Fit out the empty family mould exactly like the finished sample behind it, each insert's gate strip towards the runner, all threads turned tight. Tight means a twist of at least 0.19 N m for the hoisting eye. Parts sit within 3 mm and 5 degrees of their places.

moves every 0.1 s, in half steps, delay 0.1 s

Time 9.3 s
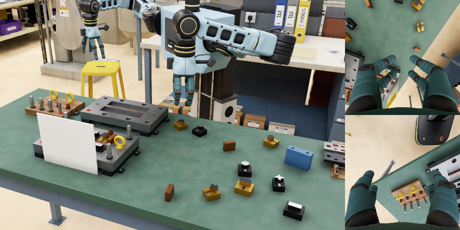C527 R405628669500600500562500422112t519434631i519566631m481566631r481434631e451575730 L510610492498600500504500400028t519523631i519478631m481478631r481522631e578576513

L649500423500524497500
L630500434499520496500r500501500
L609500447497518497500
L591500456497514497500
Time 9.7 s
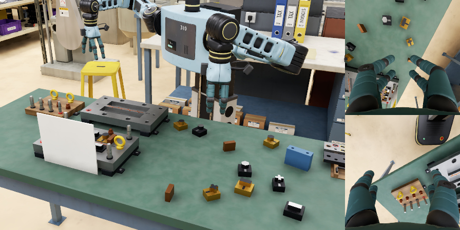C527 R405628669500600500562500422112t519434631i519566631m481566631r481434631e451575730 L532610480499600501492501400030t519523631i519477631m481477631r481523631e590585519

Re502500499 L587500457499514498500e527506520
L603500446499518498500e527500520
Re502496499 L626500435499520498500e528492521
L644498426499524498500
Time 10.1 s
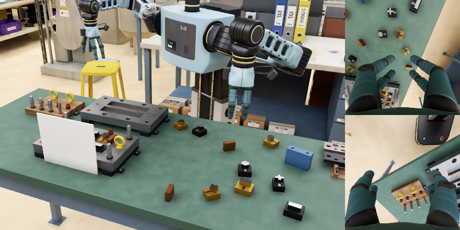C527 R405628669500600500562500422112t519434631i519566631m481566631r481434631e451575730 L546610472499600501483500401030t519523631i519477631m481477631r481523631e594587522

L651506425499524498500
L642534430497524497500
L625568438497524497500
L600608451497522497500
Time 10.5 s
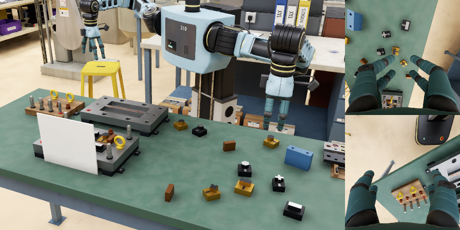C527 R405628669500600500562500422112t519434631i519566631m481566631r481434631e451575730 L571614459499600501469501405030t519523631i519476631m481477631r481523631e598587525

L576634463497522497500
L552654475496520498500
L536660484497518500500
Re500498500 L524660491497516500500e504512505
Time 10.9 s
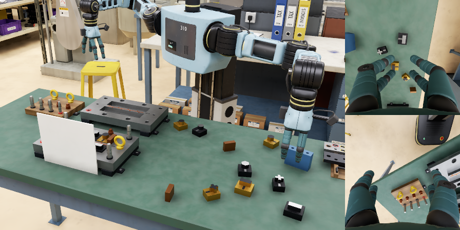C527 R405628669500600500562500422112t519434631i519566631m481566631r481434631e451575730 L581634454500600501459501409030t519523631i519476631m481476631r481523631e600587527

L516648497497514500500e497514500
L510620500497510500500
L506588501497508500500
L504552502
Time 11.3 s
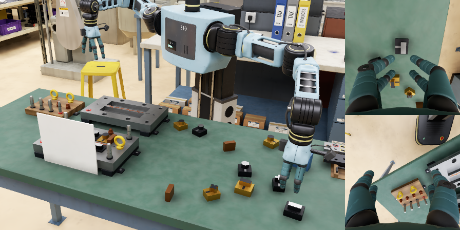C527 R405628669500600500562500422112t519434631i519566631m481566631r481434631e451574730 L583657453500600501453501412030t519523631i519476631m481476631r481523631e599589526

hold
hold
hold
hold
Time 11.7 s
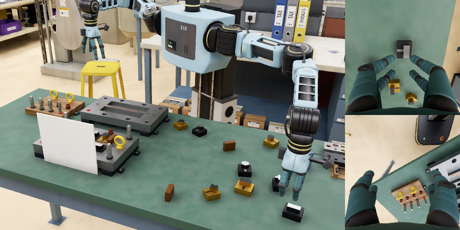C527 R405628669500600500562500422112t519434631i519566631m481566631r481434631e451574730 L583661453500600500451500413030t519523631i519476631m481476631r481523631e599589526

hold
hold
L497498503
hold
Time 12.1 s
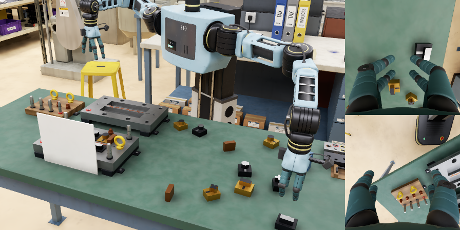C527 R405628669500600500562500422112t519434631i519566631m481566631r481434631e451574730 L583661453500600500451500413030t519523631i519476631m481476631r481523631e599589526

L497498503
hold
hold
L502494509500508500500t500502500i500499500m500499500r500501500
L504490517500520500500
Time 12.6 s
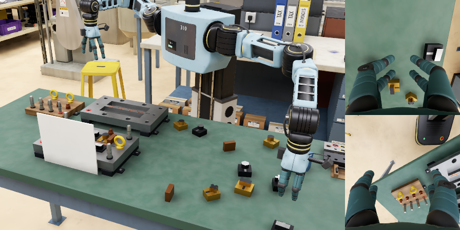C527 R405628669500600500562500422112t519434631i519566631m481566631r481434631e451574730 L583661453500600500451500413030t519523631i519476631m481476631r481523631e599589526

L508488535500544500500
L509490549500566500500
L511492561500588500500
L511494564501604502500e542500554
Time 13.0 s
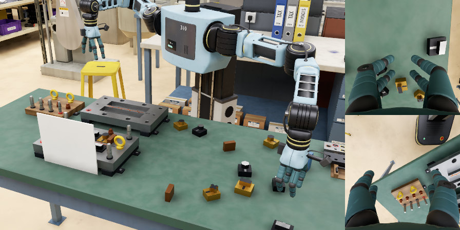C527 R405628669500600500562500422112t519434631i519566631m481566631r481434631e451574730 L584660457500600500436500423033t519525631i519476631m481476631r481524631e603589530

L511496564501612502500e539506553
Re498508501 L511498561501616502500
L511500561501618502500
L511500561501618502500
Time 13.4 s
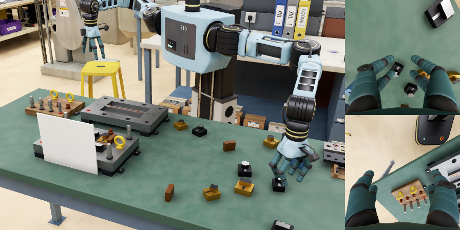C527 R405628669500600500562500422112t519434631i519566631m481566631r481434631e451574730 L585659467500600499404500472033t519525631i519476631m481476631r481524631e609589538

L511500561501618502500
L512500562500616500500e526496554
L512502562500610500500e526494556
L511504564501602502500e523496556
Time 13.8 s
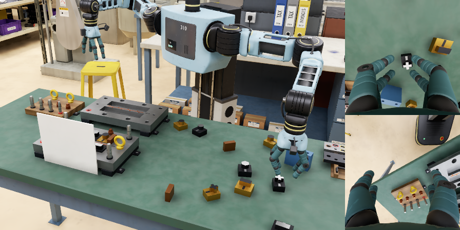C527 R405628669500600500562500422112t519434631i519566631m481566631r481434631e451575730 L587660476500600499407500536033t519525631i519476631m481476631r481524631e614588546

L510506556503582500500e517496546
L507508543503558500500
L506508526503534500500
hold
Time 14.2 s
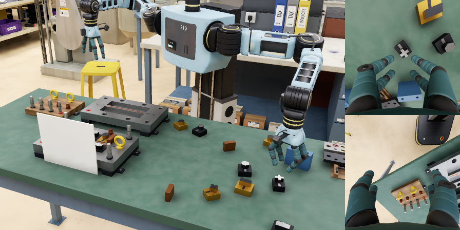C527 R405628669500600500562500422112t519434631i519566631m481566631r481434631e451575730 L589660486500600500435500576033t519525631i519476631m481476631r481524631e617588554

L501502504500506500500
hold
hold
hold
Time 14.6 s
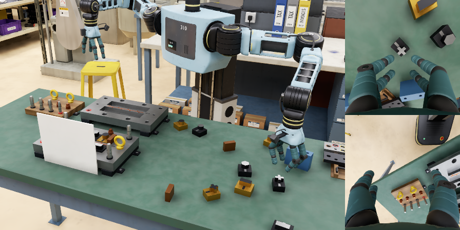C527 R405628669500600500562500422112t519434631i519566631m481566631r481434631e451575730 L589661487500600500441500581033t519525631i519476631m481476631r481524631e618588555

L499516498
L499534496
L499554496
L499564496e491514476
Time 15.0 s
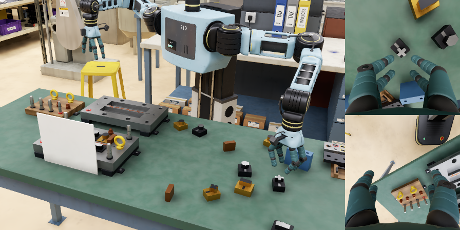C527 R405628669500600500562500422112t519434631i519566631m481566631r481434631e451575730 L589664487500600500441500581033t519525631i519476631m481476631r481524631e617588555

L500558497e493514482
L499546498
L500526500
hold
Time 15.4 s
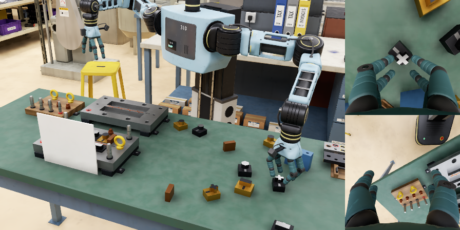C527 R405628669500600500562500422112t519434631i519566631m481566631r481434631e451575730 L589673486500600500441500581033t519525631i519476631m481476631r481524631e616590551

hold
hold
L500506500
L500506500503502500500
hold
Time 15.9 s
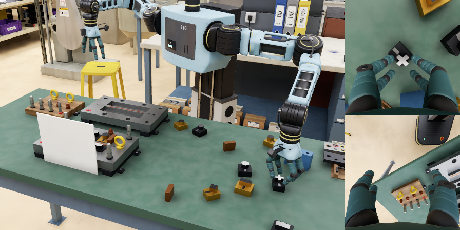C527 R405628669500600500562500422112t519434631i519566631m481566631r481434631e451575730 L589674486500600499441501581033t519525631i519476631m481476631r481524631e616590551

Li500499501
hold
L500508500
L500510500
L500512500
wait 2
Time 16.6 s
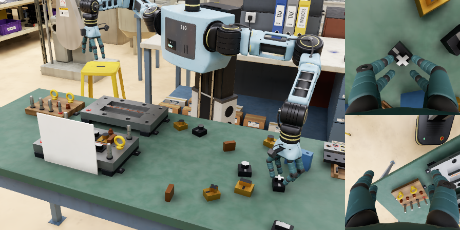C527 R405628669500600500562500422112t519434631i519566631m481566631r481434631e451575730 L589674486500600499441501581033t519525631i519475631m481476631r481524631e616590551

hold
Lt500487500i500510501m500512500r500488500
hold
Lt500487500i500511501m500512500r500488500
Lt500500499i500513500r500495500
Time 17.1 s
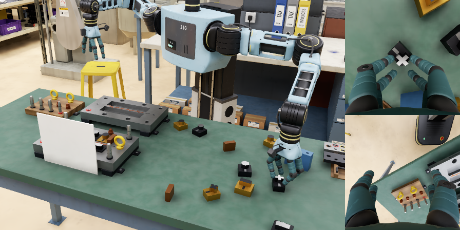C527 R405628670500600500562500422112t519434631i519566631m481566631r481434631e451575730 L589673486500600498441501581028t518521633i519477631m481483632r481517631e616590551

L502514496t500491496i500507497m500507497r500494497
Lt500481492i500520491m500518490r500482491
Lt500471487i500530483m500528482r500471482
Lt500470485i500533481m500527481r500472481
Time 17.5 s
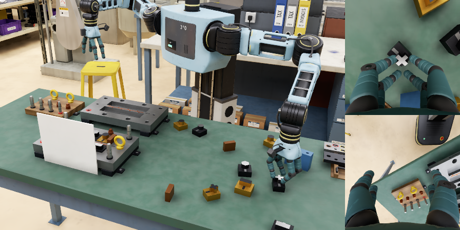C527 R405628669500600500562500422112t519434631i519566631m481566631r481434631e451575730 L588674486499600499442500581021t518520632i519483630m481493629r481508629e616590551

hold
Lm500525483r500475483
L502508496
L502506496
L502494496
L500474497
